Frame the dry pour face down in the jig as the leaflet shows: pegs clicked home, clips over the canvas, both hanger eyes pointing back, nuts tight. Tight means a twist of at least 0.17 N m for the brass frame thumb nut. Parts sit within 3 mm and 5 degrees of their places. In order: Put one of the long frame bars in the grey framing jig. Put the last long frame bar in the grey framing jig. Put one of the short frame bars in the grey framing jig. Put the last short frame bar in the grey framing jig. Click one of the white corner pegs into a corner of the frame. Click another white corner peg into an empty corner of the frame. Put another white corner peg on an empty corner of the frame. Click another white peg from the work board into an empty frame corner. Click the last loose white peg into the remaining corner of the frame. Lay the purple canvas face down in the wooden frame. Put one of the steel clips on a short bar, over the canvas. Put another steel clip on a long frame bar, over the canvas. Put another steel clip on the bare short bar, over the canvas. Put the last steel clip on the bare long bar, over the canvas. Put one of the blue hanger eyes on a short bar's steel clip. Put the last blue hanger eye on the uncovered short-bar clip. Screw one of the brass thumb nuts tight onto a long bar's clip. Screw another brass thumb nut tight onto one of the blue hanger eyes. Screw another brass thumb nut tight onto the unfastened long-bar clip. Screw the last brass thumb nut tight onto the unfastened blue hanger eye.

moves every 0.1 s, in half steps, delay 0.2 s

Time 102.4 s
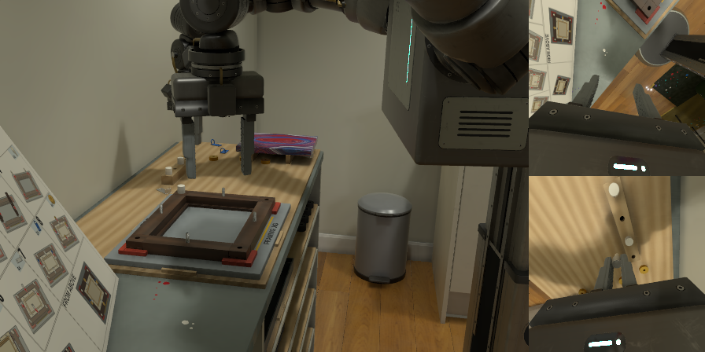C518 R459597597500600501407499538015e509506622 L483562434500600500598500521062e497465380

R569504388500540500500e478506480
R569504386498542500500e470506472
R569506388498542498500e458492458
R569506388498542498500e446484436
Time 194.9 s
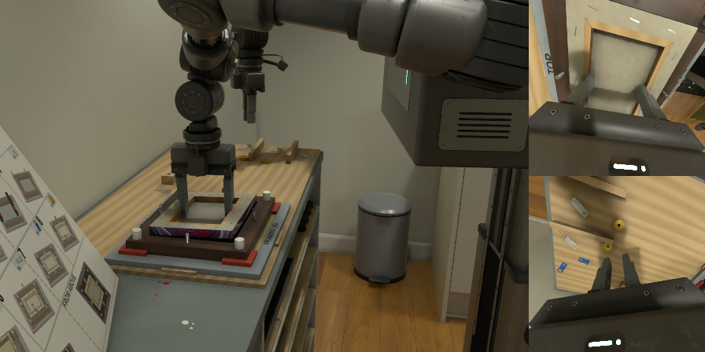C518 R490588621500600500531500405021e544507642 L472606507503600498598497479075e477503457

L502512496
L502514498
L502514500
L500510500
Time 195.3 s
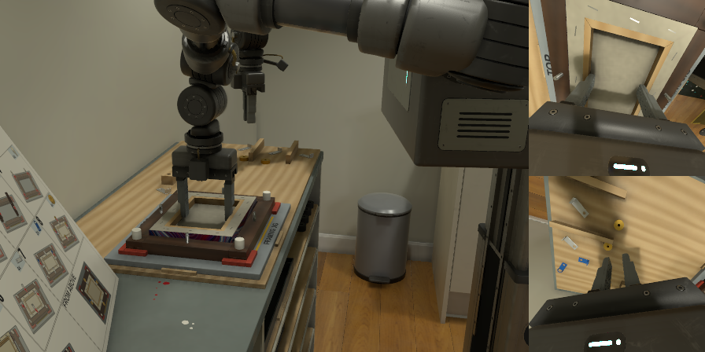C518 R490588621500600500531500405021e545507642 L472608507501600501598499479075e476504455

L500504498
hold
hold
L500502498500500500490
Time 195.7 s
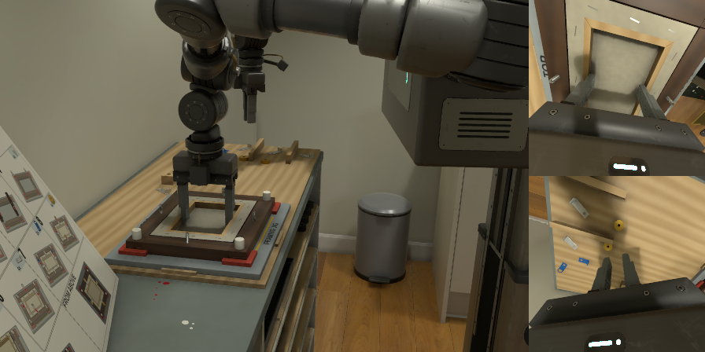C518 R490588621500600500531500405021e545507642 L472610507500600501598500479075e476505455

hold
hold
L500500500500500498496
hold
hold
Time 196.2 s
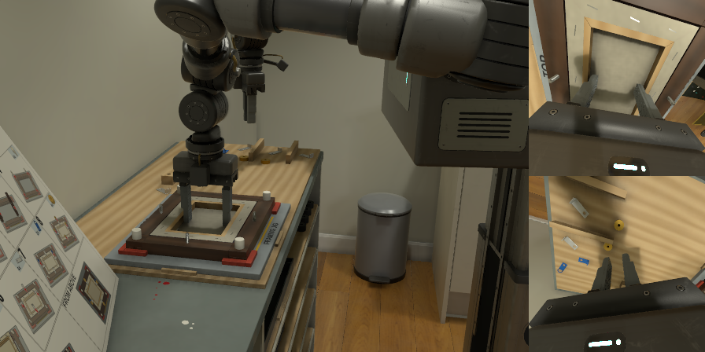C518 R490588621500600500531500405021e544507642 L472610507500600501598500479065e476506455

hold
L500480498
L502460492500498500500
L504438476500496500500
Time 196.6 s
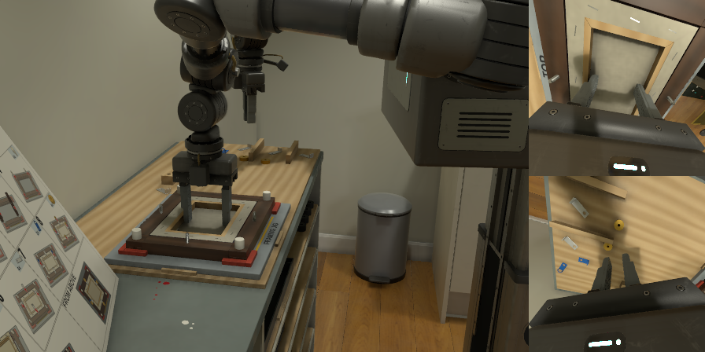C518 R490588621500600500531500405021e544507642 L472610507501600501598499479064e476505455

L506428454500492500500
L509428424500488500500e493434422
L513434400498484500500
L515438386498482500500
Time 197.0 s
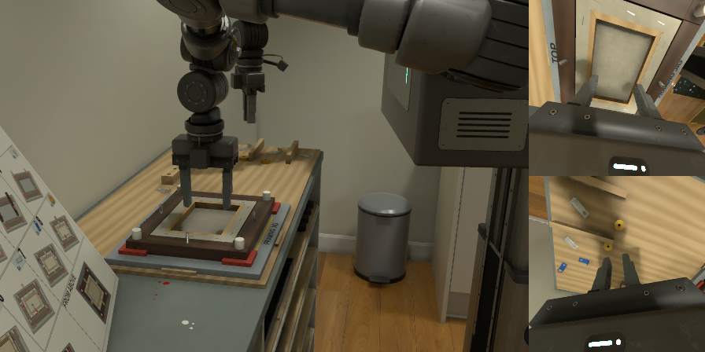C518 R490589621500600500531500405021e544507642 L472599502501600501598500481064e475497449

L517440378500480500500
L517442376500480498500e513448374
L517442374498480498500e525444376
L517442374498480498500
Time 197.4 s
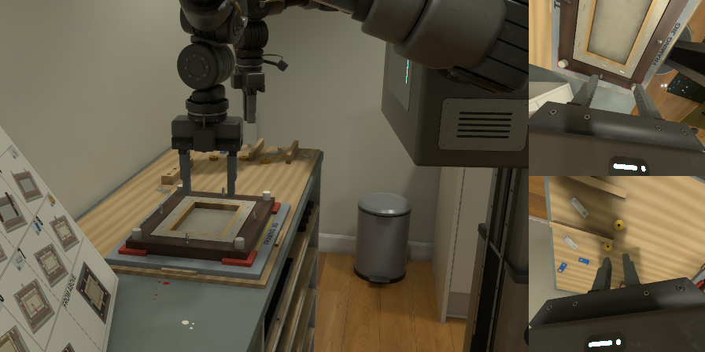C518 R490589621500600500531500405021e544507642 L476585478500600501600500495064e476483420

L517440376498478500500
L517442378498480500500
L517446384498482498500
L515454400500484498500e561474398
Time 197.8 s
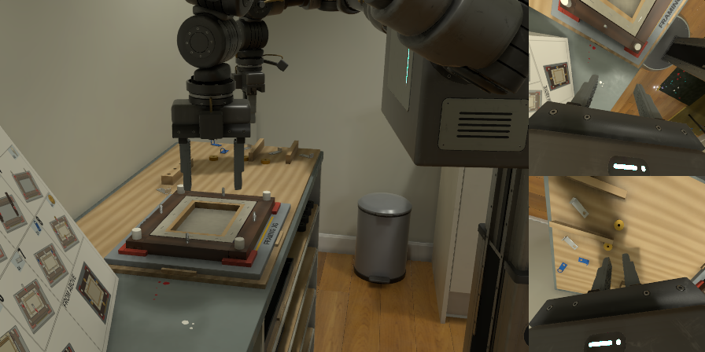C518 R490589621500600500531500405021e545507642 L479574455500600501600500508064e482475401

L511462418500486500500
L508474444498490500500
L504484466498494498500
L502492484
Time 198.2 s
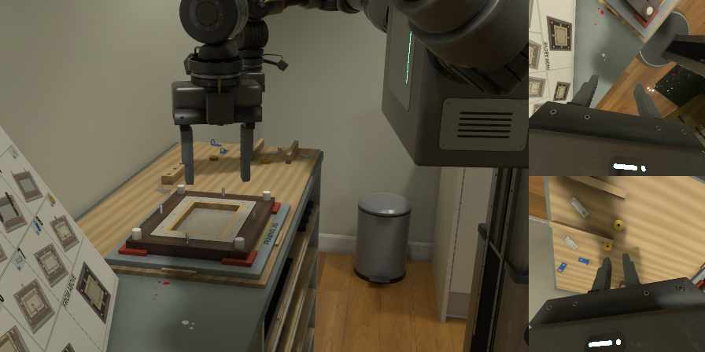C518 R490588620500600500531500405021e544507642 L483564433499600501598501520064e496470376

hold
hold
hold
R486506480500496500493
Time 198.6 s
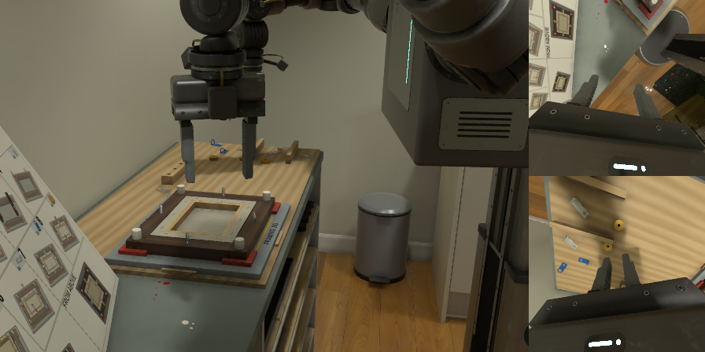C518 R490588621500600500531500405021e544507642 L483562430500600500598500522064e497470375

R468512458500490500500e452484482
R445522430502486500500e420480467
R429526411502482500500e398486453
R421532397500480500500e386498441
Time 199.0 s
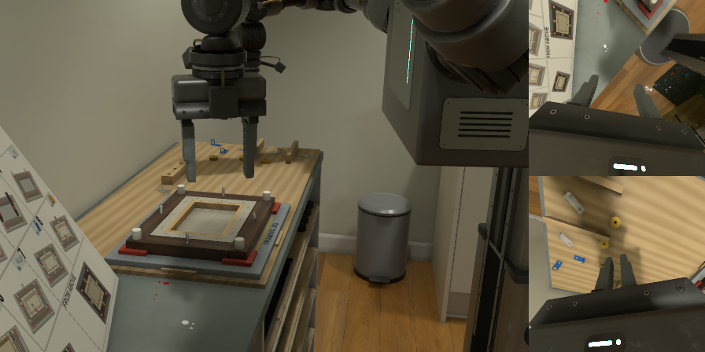C518 R487590617500600500534500406014e540506641 L483562431500600500598500522064e497470375

R421530397498480500500e392502435
R423532399498480500500e397504427
R425530401500480500500
R423530399500480502500
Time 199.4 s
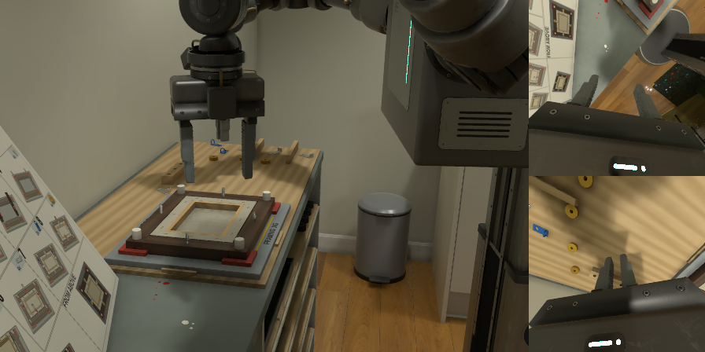C518 R470597595501600500547500412014e513504625 L483562430500600500598500522064e497470375

R423532399500480502500
R423530401500480502500
R431528410500482500500
R448520432500488500500
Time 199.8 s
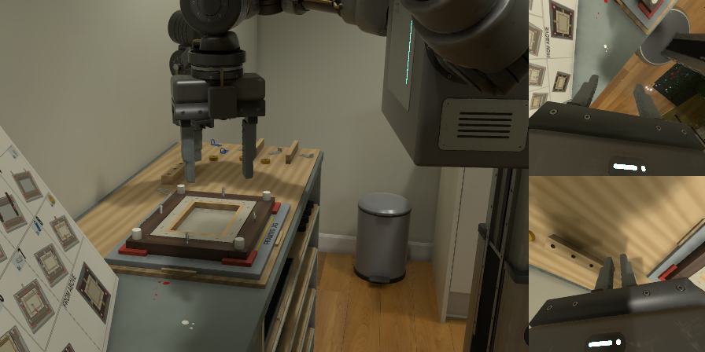C518 R457602577500600500558500418014e499507611 L483562430500600500598500522064e497470375

R468512458500492502500
R484504482
hold
R500500500
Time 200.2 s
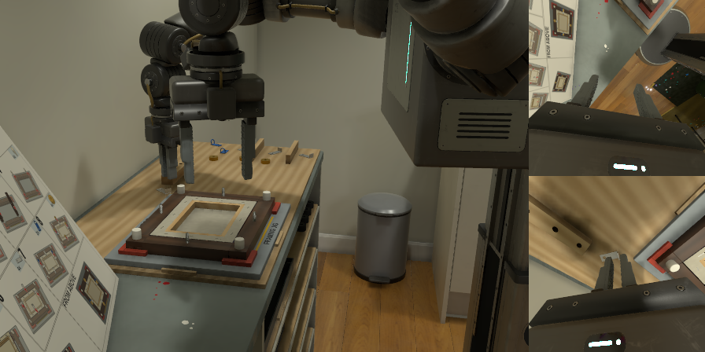C518 R445607561500600501566500425014e488511595 L483562430500600500598500522064e497470375

hold
hold
R500516500e498502498
R502532502 L500500500
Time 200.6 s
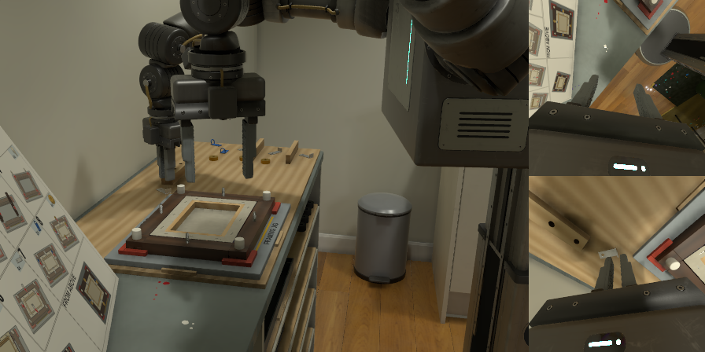C518 R445607561500600500566500425014e488511595 L483562430500600500598500522064e497470375

R502540502
R502536500498498500500
R500522500
R500508500500500500500
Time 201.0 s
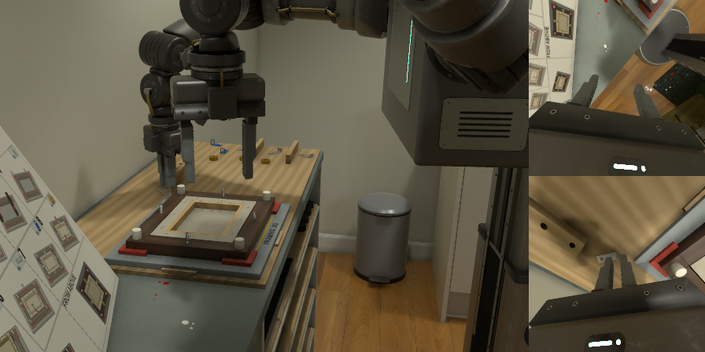C518 R445613561500600500566500425014e487515594 L483562430500600500598500522064e497470375

hold
R502498500500500500487
hold
R500500500
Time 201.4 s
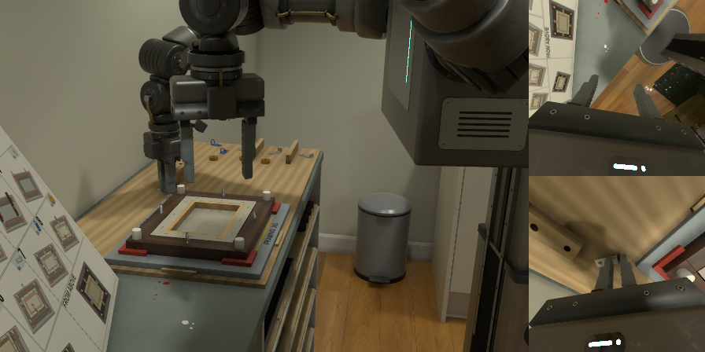C518 R445615561500600500566500425014e487516594 L483562430500600500598500522064e497470375

hold
hold
hold
R500480498
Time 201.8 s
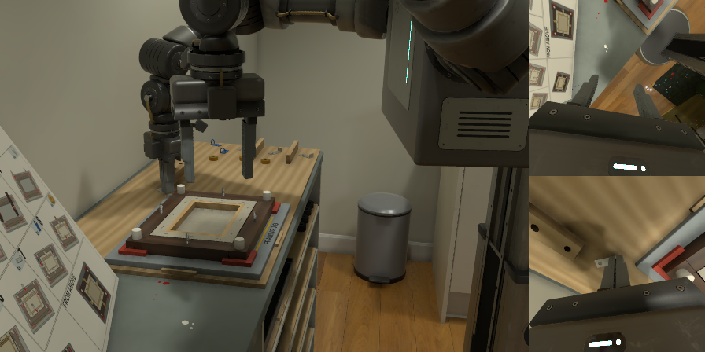C518 R445615561500600500566500425001e487516594 L483562430500600500598500522064e497470375

R502460496500496500500
R506442480500482500500
R514440458500466500500
R521450428500442500500
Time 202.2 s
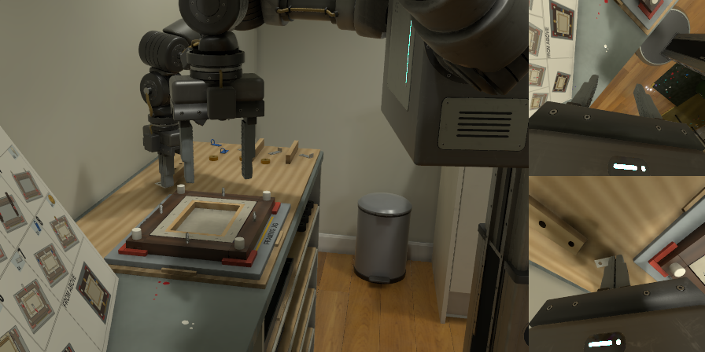C518 R445610560500600500568500427001e488513595 L483562430500600500598500522064e497470375

R529464404500420500500e480460446
R535478386502404500500e475464428
R537484378500398500500e475470418
R539488374500394498500e475476408
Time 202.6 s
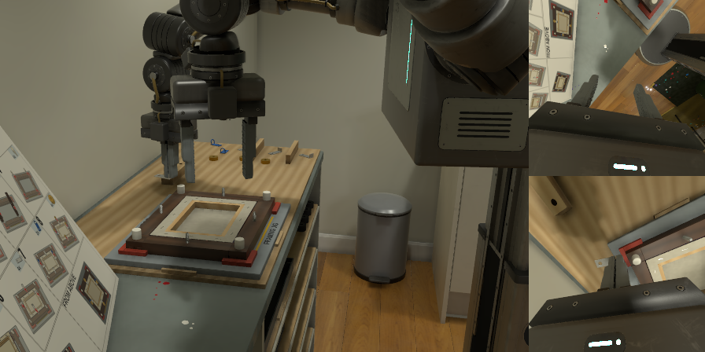C518 R451600542500600500596500473001e485503585 L483562430500600500598500522064e497470375

R539490376500396498500e479478404
R539488374500394500500e483478394
R537488374498396500500e491476396
R539488374498396500500
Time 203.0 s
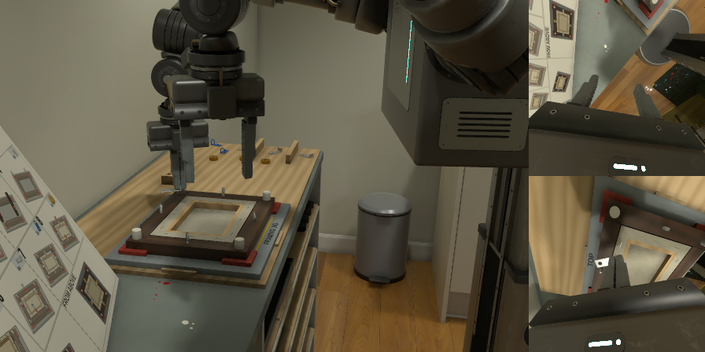C518 R459598516500600500589500546001e480498565 L483562430500600500598500522064e497469375

R537490382500400500500
R531498400500416500500
R523506422500434500500
R512512456498462500500
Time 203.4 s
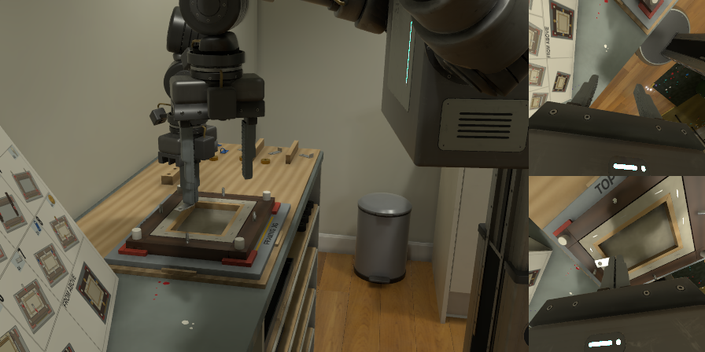C518 R467596492500600501538499592001e481495543 L483562430500600500598500522064e497470375

R506514482498482500500
R502510498
hold
R500500500
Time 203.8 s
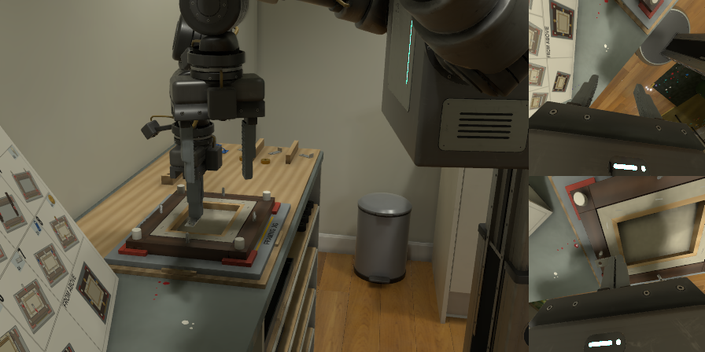C518 R469599486500600500521500598001e481496537 L483562430500600500598500522064e497470375

hold
hold
hold
hold
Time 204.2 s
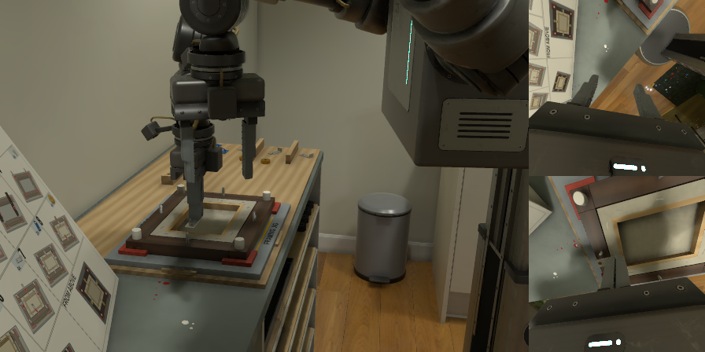C518 R469599486500600500521500598001e481496537 L483562430500600500598500522064e497470375

hold
R498504500
R494510500
R492516500
R494518502
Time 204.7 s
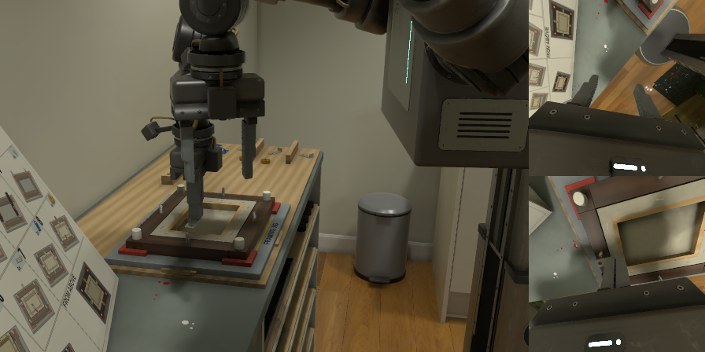C518 R469599486500600500521500598001e481497537 L483562430500600500598500522064e497470375

R496518502500500502500
R498514500
R502508500
hold
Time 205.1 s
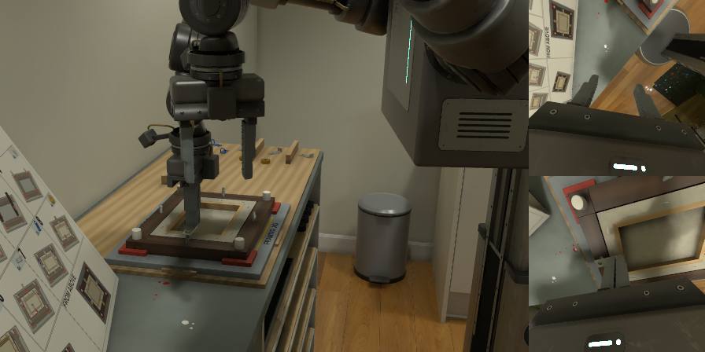C518 R467603486499600500521500598001e481500537 L483562430500600500598500522064e497470375

hold
R500504500
R500508500
R500514500
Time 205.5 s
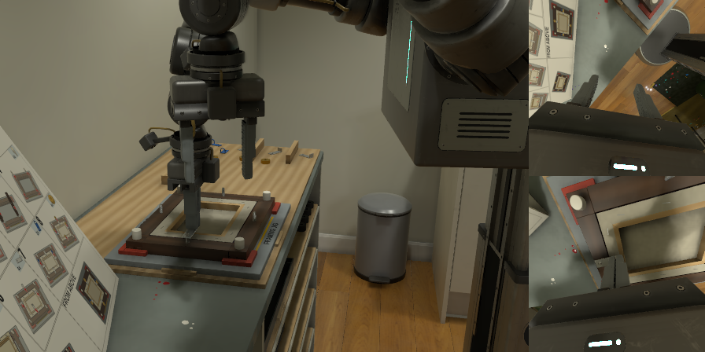C518 R467604486499600500521500598001e480500537 L483562430500600500598500522064e497470375

R500516500502500500512
hold
R500502500500500500500
hold
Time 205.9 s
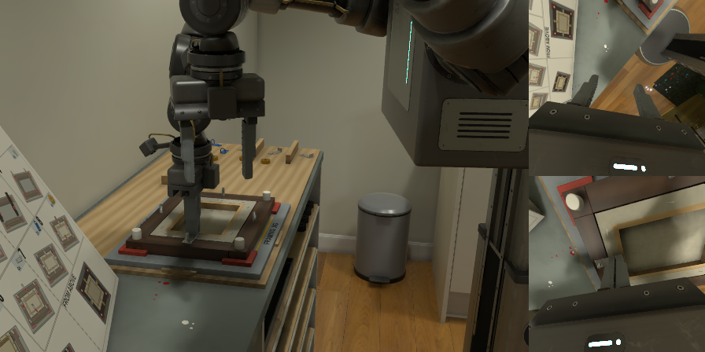C518 R467607486499600501521500598001e480502536 L483562430500600500598500522064e497470375

hold
hold
R502482506e502482506
R504466514e504466516
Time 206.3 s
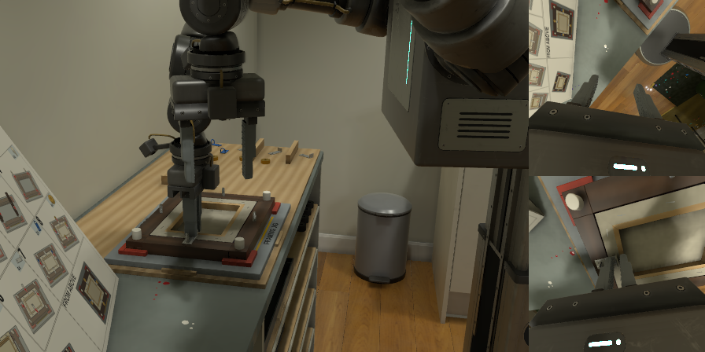C518 R467606486499600500521500598013e480502536 L483562430500600500598500522064e497470375

R510456536500504500500e502460544
R520460562498508498500e502462568
R527474594498510498500
R533492616498512496500
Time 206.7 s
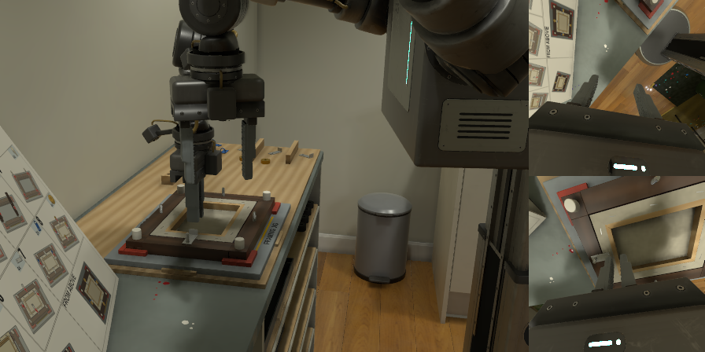C518 R469600491499600500523500597013e481497540 L483562430500600500598500522064e497470375

R537504628498514496500
R537508632498514496500e517498628
R539510632498514496500e527498628
R539508630498514496500e537500628
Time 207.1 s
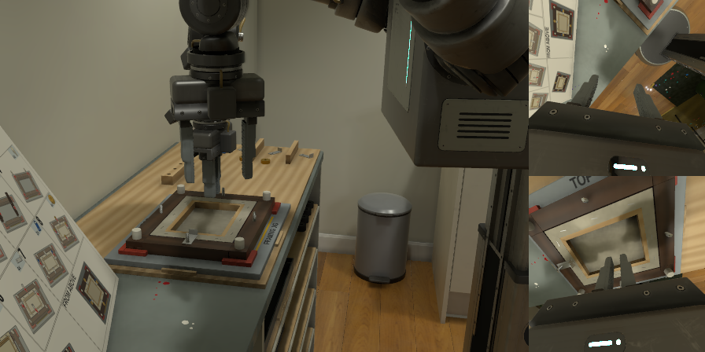C518 R475598515501600498531501595013e481493562 L483562430500600500598500522064e497470375

R539508630498514496500e549512636
R537508630498514498500e561528640
R539510632500514496500e573544643
R537508630500514496500e585540633
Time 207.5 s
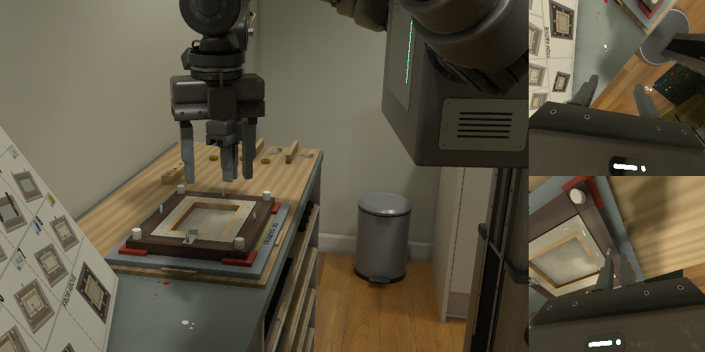C518 R482600541503600496540502591013e488494589 L483562430500600500598500522064e497470375

R539508630498514496500e599534623
R537508630498514498500e613536617
R539508630500514496500
R539510632500516496500
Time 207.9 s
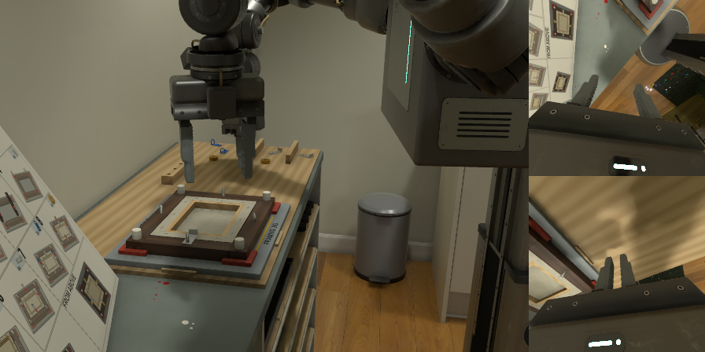C518 R490602569505600494550503587013e506502618 L483562430500600500598500522064e497470375

R537508628500514496500
R537508630500514496500
R537508630500514496500e606518545
R539508630500514496500e600516537
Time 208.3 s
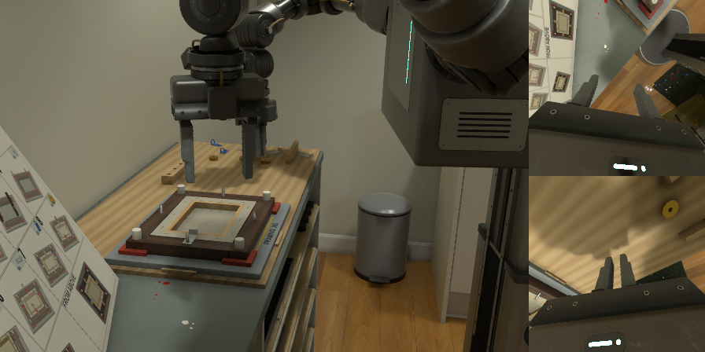C518 R498604599507599493559502581013e535509639 L483562430500600500598500522064e497470375

R537508630500514498500e584516523
R537508630500514498500
R535508628500514496500
R533506618500514496500
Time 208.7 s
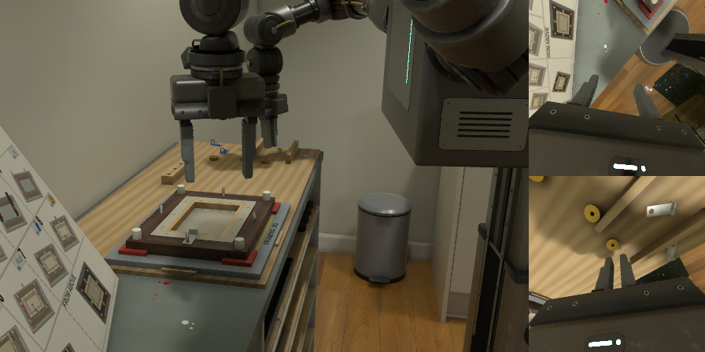C518 R505605622508599491566502575013e550511644 L483562430500600500598500522064e497469375

R523504590502510498500
R514504560502506498500
R504500530
hold
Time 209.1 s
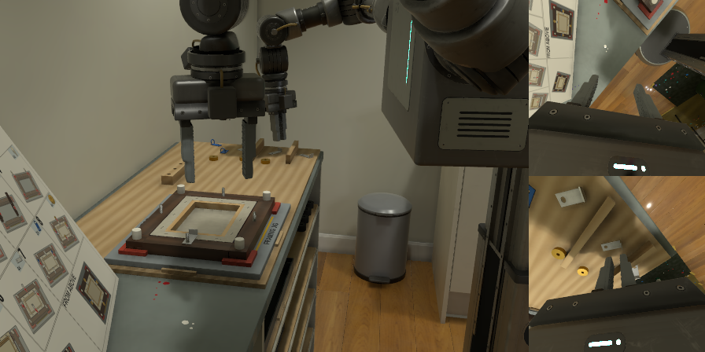C518 R511607644509599489572501569013e560515646 L483562431500600500598500522064e497470375

hold
hold
hold
hold
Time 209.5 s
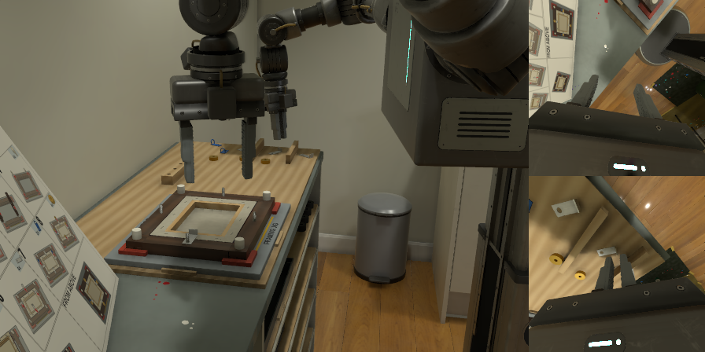C518 R511607646510599490573500569013e560515646 L483562430500600500598500522064e497470375

R500516498
R500534498
R502540498
R502534500
R500520500
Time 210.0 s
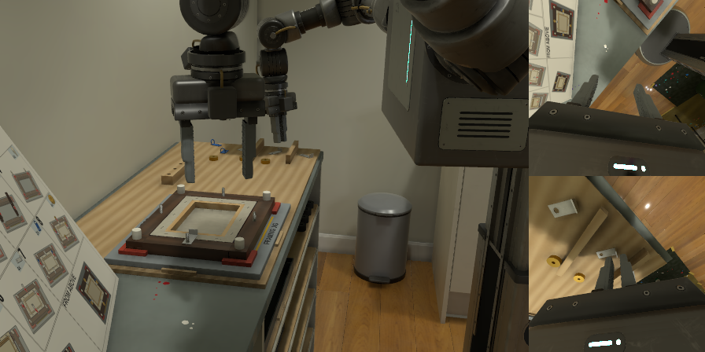C518 R511610646510599490573500569013e559515646 L483562430500600500598500522064e497470375

R500508500
hold
R502500500500500500487
hold
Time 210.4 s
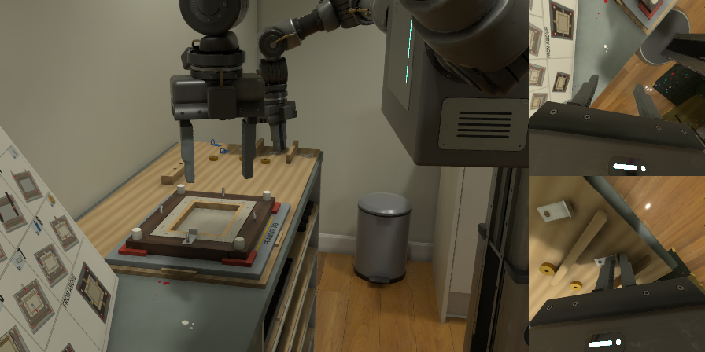C518 R511615646510599490573500569013e557516646 L483562430500600500598500522064e497470375

R500500500
hold
hold
hold
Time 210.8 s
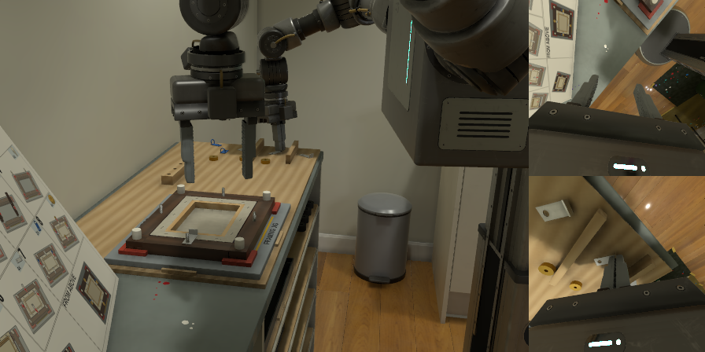C518 R511615646510599490573500569001e557516646 L483562430500600500598500522064e497470375

R498486492500496502500
R496470480500492502500
R492460454500480502500
R487460428502470504500
R481470402502458504500
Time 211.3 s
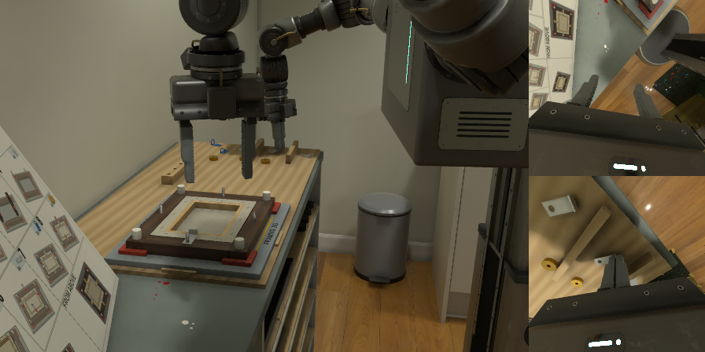C518 R511611643509599490570501572001e559516646 L483562431500600500598500522064e497470375

R477482384500450504500
R477490376500444504500
R475490372500442504500
R477490370500444504500
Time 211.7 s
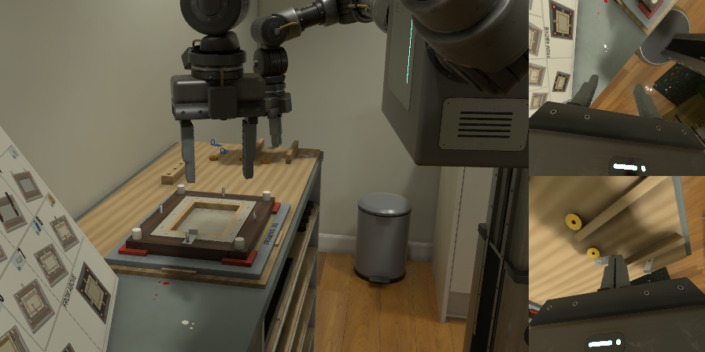C518 R507606623509599494544501590001e552513645 L483562430500600500598500522064e497470375

R475490368500444504500
R475492370500444502500e380476449
R475492370500444502500
R475492370502442502500
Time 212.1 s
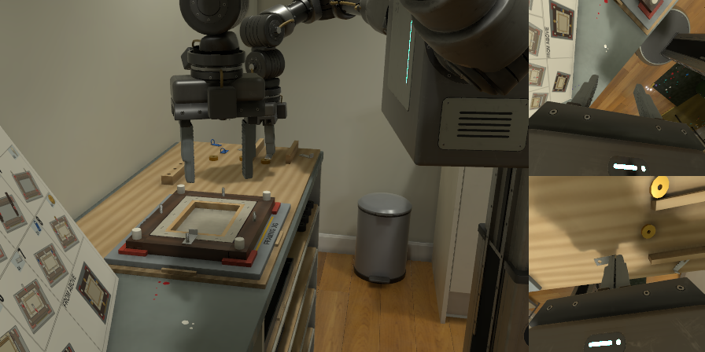C518 R503604600507600498510501599001e537511640 L483562430500600500598500522064e497470375

R477490370502442500500
R477490372502444500500
R477490372502444500500e389486379
R477492372502444498500e399482365
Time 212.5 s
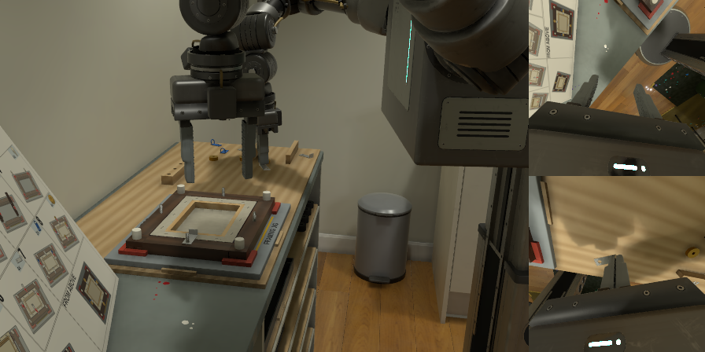C518 R498602570506600503465499594001e504507617 L483562430500600500598500522064e497469375

R475490370502444498500e411478355
R475490370502444498500e427466347
R477490374502444498500e447468348
R477490374502444496500e461482358
